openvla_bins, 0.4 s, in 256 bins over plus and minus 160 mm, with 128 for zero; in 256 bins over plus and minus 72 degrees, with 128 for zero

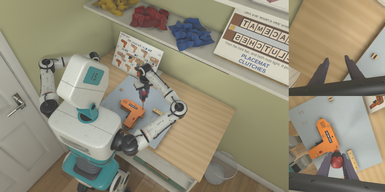R -5 3 1418, -4 60 80, 91 -30 28, 32. L -351 -105 1636, -4 60 80, 99 -8 11, 55. Base. Camera 1342, 4 -61 -79

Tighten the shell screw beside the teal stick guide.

128 128 128 127 136 138 44 128 128 128 128 128 128 109 128 128 128
